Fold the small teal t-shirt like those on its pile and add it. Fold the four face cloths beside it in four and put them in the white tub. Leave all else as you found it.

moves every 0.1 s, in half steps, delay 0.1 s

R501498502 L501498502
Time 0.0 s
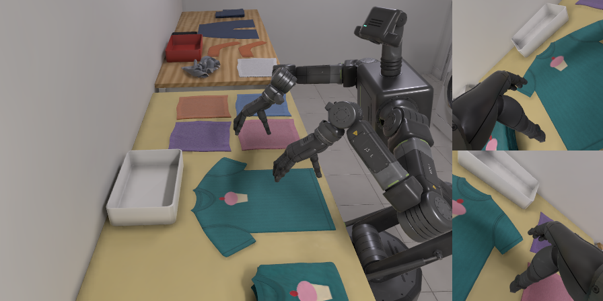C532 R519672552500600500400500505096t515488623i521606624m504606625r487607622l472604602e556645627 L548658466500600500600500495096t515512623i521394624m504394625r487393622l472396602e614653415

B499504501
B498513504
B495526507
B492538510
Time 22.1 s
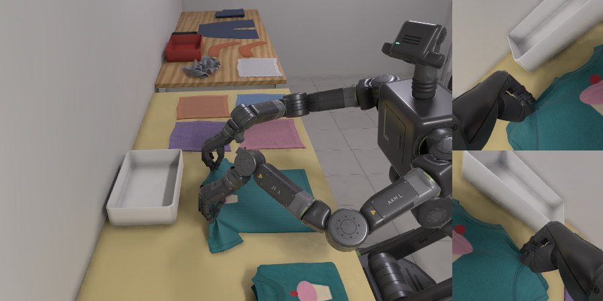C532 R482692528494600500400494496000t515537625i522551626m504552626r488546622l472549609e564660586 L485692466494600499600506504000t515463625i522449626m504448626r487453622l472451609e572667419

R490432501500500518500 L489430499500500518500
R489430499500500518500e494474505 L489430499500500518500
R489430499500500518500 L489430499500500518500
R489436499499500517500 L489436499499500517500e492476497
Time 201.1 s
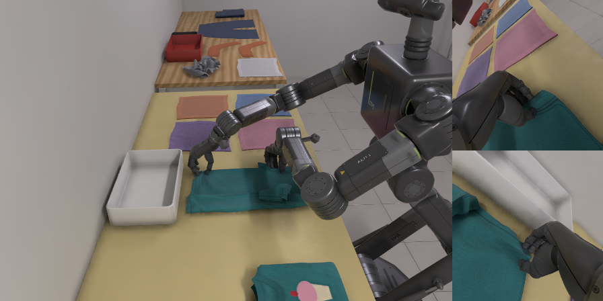C532 R472703533500600500400500496018t515529624i521563625m504562626r488563622l472565609e558651584 L545703538500600501517501402014t515469624i521440625m504440625r487439622l472438609e560655437

Rt500505500i500494500m500494500r500495500l500494500 Lt500496500i500505500m500504501r500506500l500506500
Rt500505500m500494500r500495500l500494500 Lt500495500i500506500m500504501r500506500l500506500
R501504502t500506500i500495500m500494500r500495500l500494500 Lt500495500m500504501r500506500l500506500
R501506502t500506500i500494500m500494500r500494500l500494500 Lt500494500i500506500m500504501r500506500l501506500
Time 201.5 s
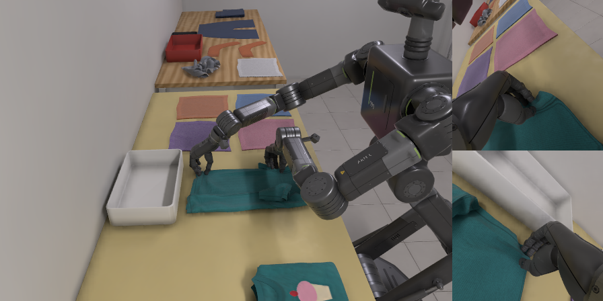C532 R472703533500600500400500496008t515532625i521557626m504555626r488556622l472557609e558651584 L545703538500600501517501402004t515465625i521446626m504446625r487446622l472446610e560655437

Rt500507500i500494500m500494500r500494500l500494500 L502506496t500493499i500506498m500505500r500506499
Rt500508499i500494499m500494499r500494500l500494500 Lm500499500
R501506502t501505499i500495499m500498499r500495500 L502506496t501484495i499508497m501503498
Rt502518494i499491497m501494497 Lt503470487i498515494m501507496
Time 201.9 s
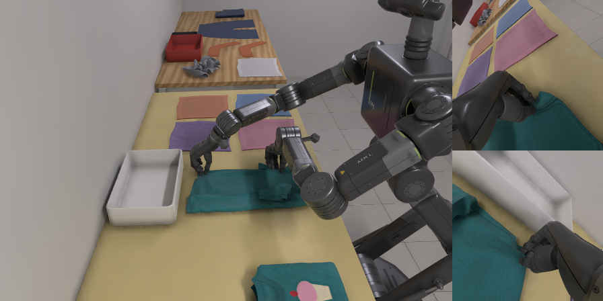C532 R472703533500600500400500496002t514534626i522552626m504550626r488550622l472551610e558651584 L545703538500600501517501402001t515465626i522449625m504448625r487451622l473451610e560655437

Rt504531487i498484493m501491495 Lt505459479i497522490m501511495
Rt506543478i497478489m502487493
R501504502 Lt505461479i493519490m501511495
R503504503 Lt506461479i496522489m501512495
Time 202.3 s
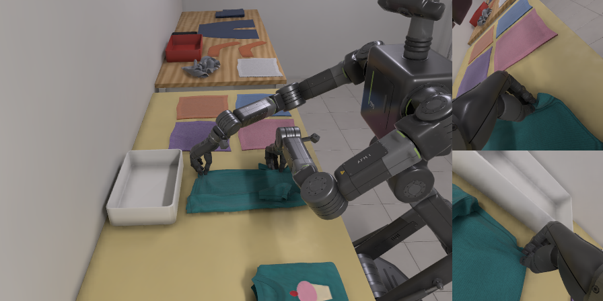C532 R472703533500600500400500496000t514535625i519550625m502549626r488547622l472549610e557651584 L545703538500600501517501402000t514462625i522449626m504448625r487452621l473451610e560655437

L500506497i497523489
Rt506543478i498478489 Lt506461479
hold
hold
R502500499503500500500 L502502493503500500500
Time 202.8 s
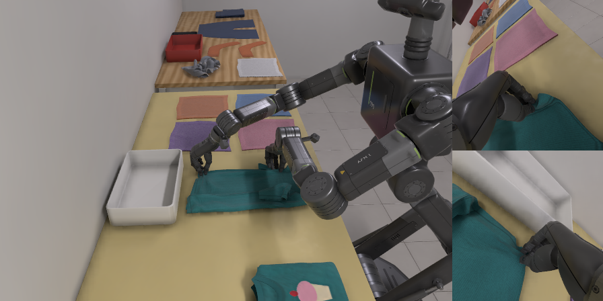C532 R472703533500600500400500496000t515536625i521551626m502549626r488547622l472549610e558651584 L545703538500600501517501402000t514462625i521450626m504449625r487452621l473451610e560655437

R500496497507502502500 L503498492508500501500
R500488494512502505500 L502490490514500501500m501512494
R501480492516500507500 L502484487518498503500
R501476492518500508500 L502478487520498504500
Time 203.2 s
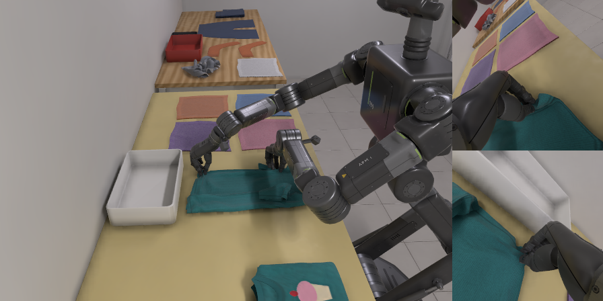C532 R471702533498600506400498497000t515539625i521551626m502547625r488547622l472549610e557651583 L545702537499600507517507402000t513462625i521449626m506448626r487452621l473451610e561656434

R499474490518500508500i497476488 L505476488520500504500
R499476490516502507500 L504476489520500504500
R501476492516502507500 L503478492518500503500
R500482494514502504500 L502484493515500503500
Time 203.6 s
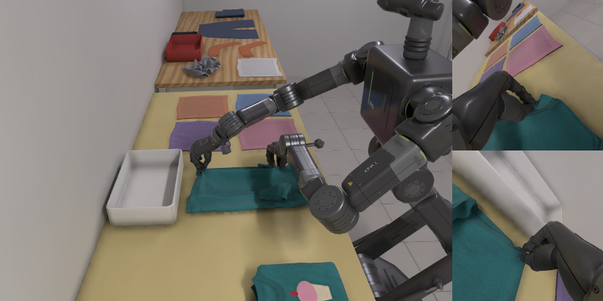C532 R471697531493598518400494497000t515540625i522552626m502547625r488547622l472549610e555650580 L545697535496598520518521404000t514462625i521450626m508448626r487452621l473451610e564657426

R502486496510500502500 L503488495511500501500
L503492497
R502496499501500502500 L502496499
hold
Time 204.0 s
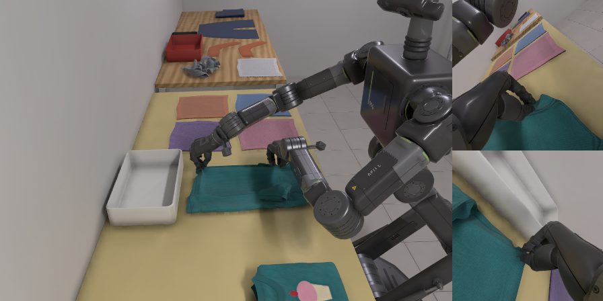C532 R471695531492597523400492497000t515540625i522552626m502547625r488547622l472549610e554649579 L545695535495596527517527405000t514462625i521450626m508448626r487452621l473451610e567658423

hold
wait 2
R503494497505500503500 L503492497507500502500
R502488493510502505500 L502486493513500502500
R502482487516502507500 L504482489520500504500
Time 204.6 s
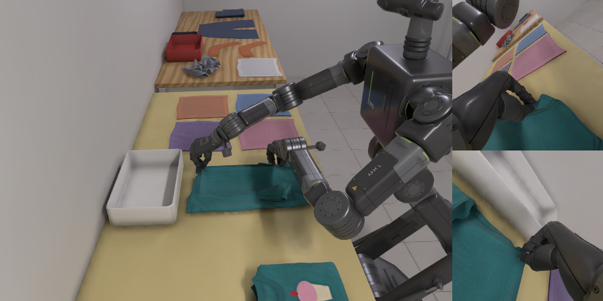C532 R471695531491597524400491497000t515540625i522552626m502547625r488547622l472549610e554649578 L545695535495596528517528406000t514462625i521450626m508448626r487452621l473451610e567658422

R503478485519502507500 L503478485522500505500
R504480480522502510500 L504478480525498505500
R503482479522502510500 L503480479528498505500
R503484476522504510500 L506484479528500505500
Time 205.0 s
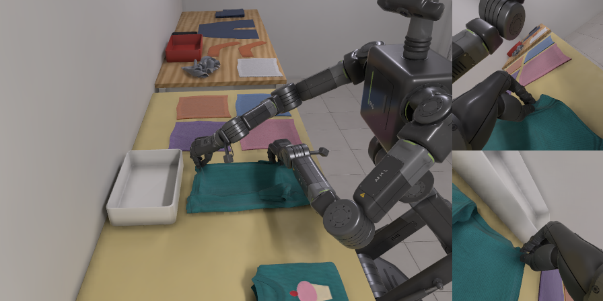C532 R471691528485591538401485497000t515540625i522552626m502547625r488547622l472549610e552648574 L545691532492590544517544412000t514462625i521450626m508448626r487452621l473451610e571659416

R503486479522504510500 L505486478528500505500
R503490476522504510500 L506490476527500504500
R504494473521504509500 L505492475525498505500
R504498471519504507500 L502494472522496505500
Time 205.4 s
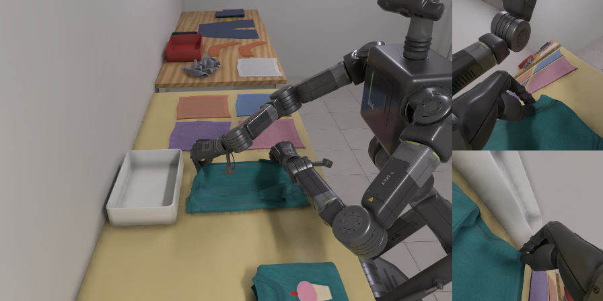C532 R471689525481584550402480497000t515540625i522552626m502547625r488547622l472549610e551647566 L546688529489581558515559421000t514462625i521450626m508448626r487452621l473451610e575657407

R504498471519504507500 L502496469520496504500
R502496469518504508500e494490447 L501496465520496504500
R503498466516504507500 L503496463518498503500
R502500469515502505500 L507498465515498503500
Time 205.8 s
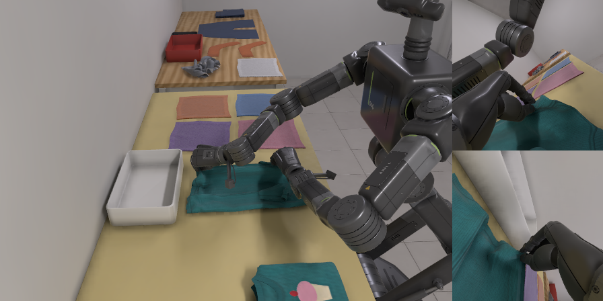C532 R471688518478575563403475496000t515540625i522552626m502547625r488547622l472549610e550646556 L546687521484570570515572432000t514461625i521450626m508448626r487452621l473451610e569644401

R505502469512502505500e501490449 L507500468513498502500
R504504473507502505500e501488455 L505504469510498502500
R502506472504502505500e502488456 L502508472507498502500
R502512475 L502512472504496502500
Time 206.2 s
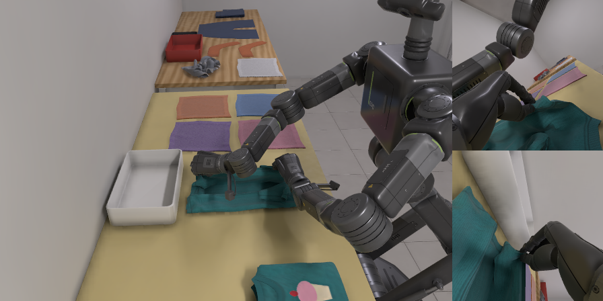C532 R472689512477569568404472496000t515540625i522552626m502547625r488547622l472549610e550644545 L546687515482563575515578439000t513461625i521450626m508448626r487452621l473451610e570640397

R502514475503500500500 L504514473503496500500
R502514477503500500500 L505514472
R503514476501500502500 L504514473500496500500
R503514479 L503512476
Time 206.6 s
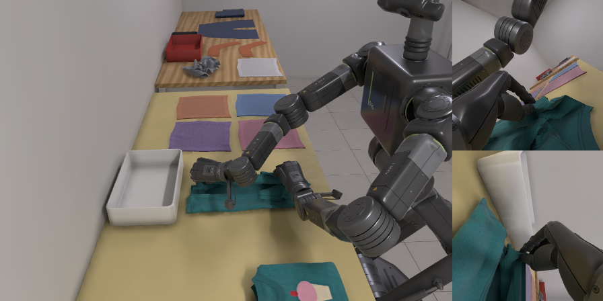C532 R472692507477568570404471496000t515540625i522552626m502547625r488547622l472549610e551644537 L546690509480562576516579440000t513461625i521450626m508448626r487452621l473451610e572640394

R503512482 L504510480500498500500
R502508487 L503508485
R502506493 L502506490500498500500
R502502496
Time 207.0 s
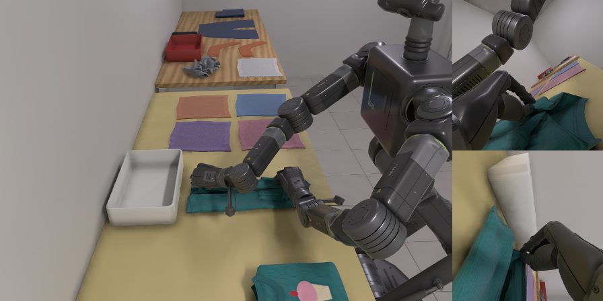C532 R472695503477568570404471496000t515540625i522552626m502547625r488547622l472549610e554644530 L547692505479562576517579441000t513461625i521450626m508448626r487452621l473451610e574639392

L502500499
hold
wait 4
R501498504 L504496505
R501498507
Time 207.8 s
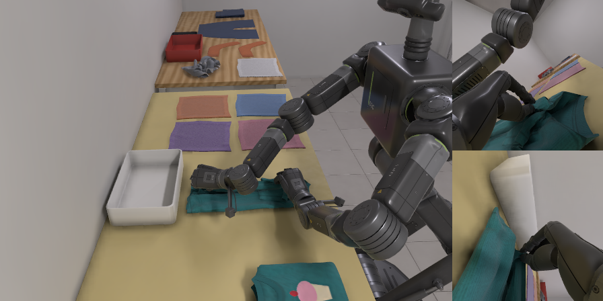C532 R472695502477568570404471496000t515540625i522552626m502547625r488547622l472549610e555644529 L547693504478562576518579441000t513461625i521450626m508448626r487452621l473451610e575640391

hold
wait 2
L501498502
hold
R502496499 L500498500
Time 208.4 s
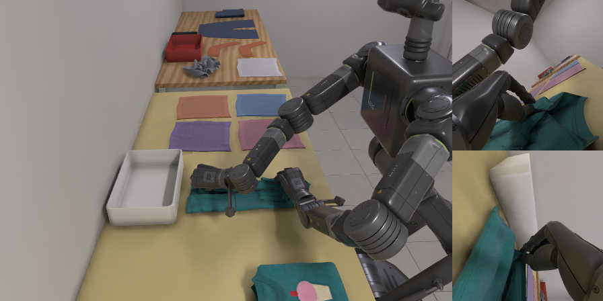C532 R472695503477568570404471496000t515540625i522552626m502547625r488547622l472549610e554644530 L547693504478562576518579441000t513461625i521450626m508448626r487452621l473451610e575640391

R502496496497500503500 L500498497
R503494492494498502500 L499498490
R504494489491498502500 L500498487501500502500
R504496489491498502500 L498498486
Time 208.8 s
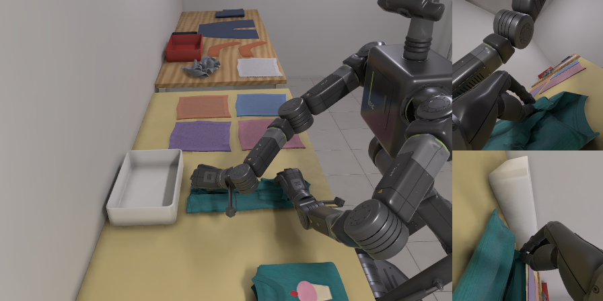C532 R472695501475569568405470496000t515540625i522552626m502547625r488547622l472549610e554644530 L546693503478562576517579441000t513461625i521450626m508448626r487452621l473451610e575639391

R504496486491498502500 L501498486
R504500486491498502500 L501498486
R502502487491498502500 L502500487
R504502489494498502500 L502500490
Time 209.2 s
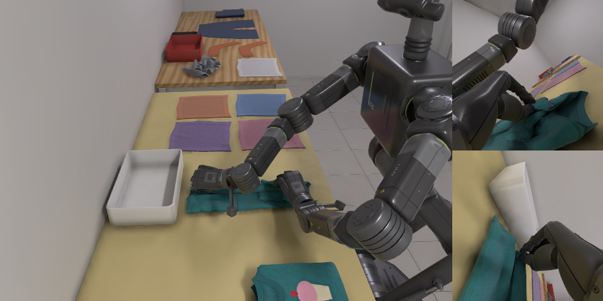C532 R473695498474573563405468497000t515540625i522552626m502547625r488547622l472549610e554644530 L546693500478561576517579441000t513461625i521449626m508448626r487452621l473451610e576638389

R502500493496498501500 L503500492
R502500496 L502500496
R501500502498498501500
hold
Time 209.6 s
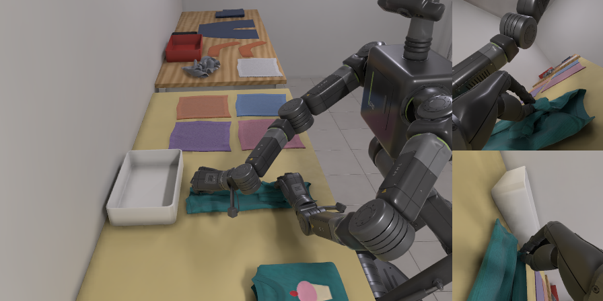C532 R473696497473574561405468497000t515540625i522552626m502547625r488547622l472549610e555644530 L546693498478561576517579441000t513461625i521449626m508448626r487452621l473451610e577637388

hold
R501496502
hold
Rt505537480i497477489m503490495r500501500l500501500 Lt506462480i497522490l499500500
Rt503524489i498488495m502497497r499506500l500505500 L503498500498500501500t504475489i499509496m496505496r500494501l499495500
R503498500497500500500t501501497i499506500m501511500r499511500l499512501 L503498500497500500500t502498497i499494499m497494498r500489501l498487501
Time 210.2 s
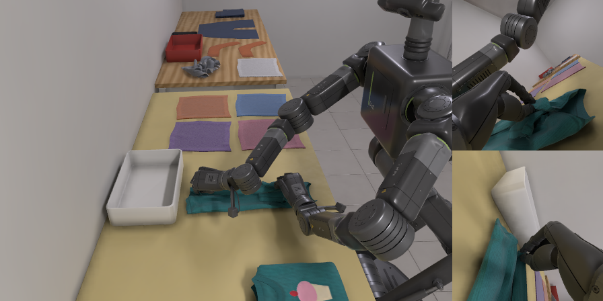C532 R472696497472574561406467496000t515540625i522552626m502547625r488547622l472549609e554645530 L546693498478561576517579441000t514461625i522450626m508448626r487452621l472451610e577637389

Rt500488499i500514499m501516500r500517500l500518500 L502498499t502511500i499485501m497487500r500486500l500482500
R502498499496500501500t500485500i500514499m501514500r501512500 L502498499497500500500t502514500i499485499m498487499r501491499
R502498499494498500500t499485501i500512499m501513500r501509500l501508499 L503498497497500500500t502515501i499486499m498489500r501491499l501493499
R503498497494498500500t500494501i500505500m501506500r500505500l501504499 L503498497497500500500t500506500i500495499m499496500r500493500l501496499
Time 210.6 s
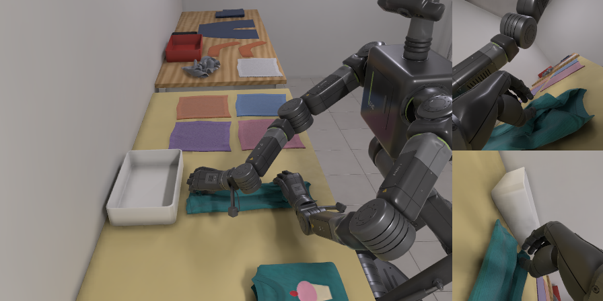C532 R472696496472575559406467497018t515530624i521565625m504562625r487563622l472567610e554645531 L546693497478563575517578440020t515470624i521436626m504435625r487439621l472434610e577636388

Ri500501500 L503498497497500500500t500501500i500499500e496490498
R503498500497500500500t500501500i500498500 L503500497497500500500m500501500
R501498502497500500500t500501500 L502498499497500500500
Ri500499500 Lt500499500i500501500m500501500
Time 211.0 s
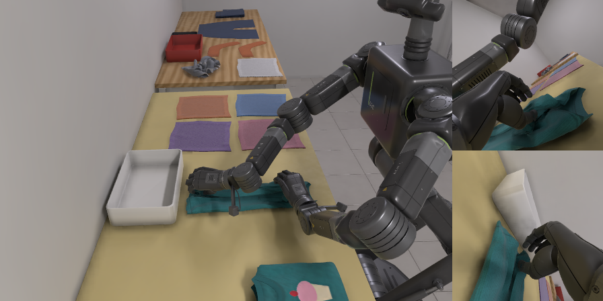C532 R473696495472577557405468497025t515527624i521567625m504567625r487567622l473569609e554645532 L547693497478564574517577439026t515474624i521433625m504433625r487433621l473431609e576635388

hold
R503498500498500501500
hold
hold
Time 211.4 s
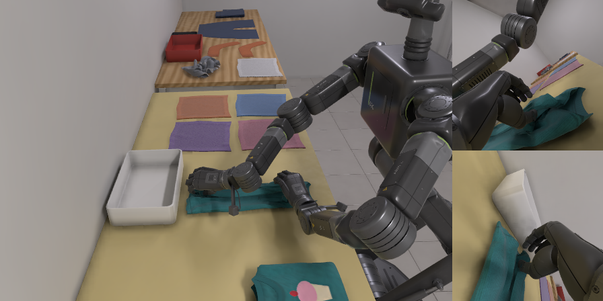C532 R473696495472577556405468497024t515527624i521566625m504567625r487567622l473569609e554645532 L546693496478564573518577438024t515473624i521434625m504434625r487433621l473431609e576634387

R502490496493496498500 L502498487496500498500
R502482490486490496500 L504496473493500498500
R505476490479486497500e480490551 L503492463489500496500
R509474495476482494500e478490566 L502490462488500495500
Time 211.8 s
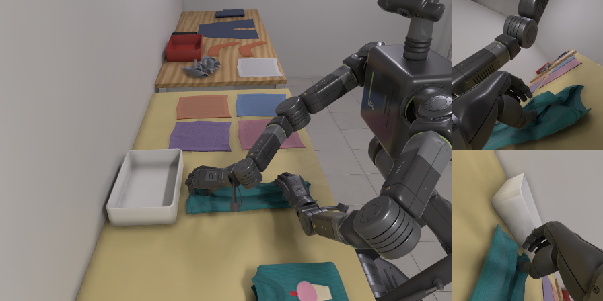C532 R473695494471580552405468496024t515527624i521566625m504567625r487567622l473569609e553645535 L547693494479566572518575436024t515473624i521434625m504434625r487433621l473431609e577633386

R511472504477478491500 L499486464482502494500
R513472515481474487500 L499484472476504494500
R513470528483470486500 L498476476474504494500
R514470538483470486500 L499474477474504494500
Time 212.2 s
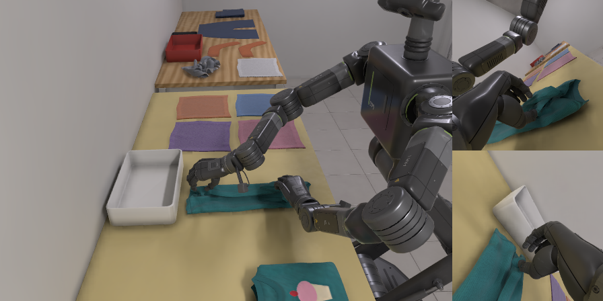C532 R475690494470589533405474484024t515527624i521566625m504567625r487567622l473569609e549644550 L547691485483576562520564426024t515473624i521434625m504434625r487433621l473431609e579624382

R516470547483470486500 L500472482474506494500
R518474548483470486500 L500474484474506494500
R517478551483470486500e511484596 L500476487474506494500
R514482551483470486500 L498478489474504494500
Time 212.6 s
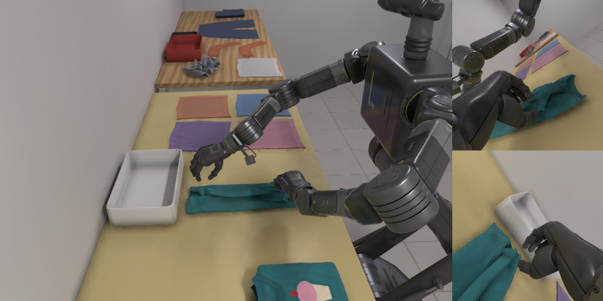C532 R478685502473595516408480467024t515527624i521566625m504567625r487567622l473569609e549643571 L546687481488587548520549415024t515473624i521434625m504434625r487433621l473431609e578610381

R512484551485470486500 L499480490475506495500
R512490548491468487500 L501484489476506494500
R509490545494468487500 L501486489478506495500e484446524
R508492540495470488500 L501488492479506497500e493464514
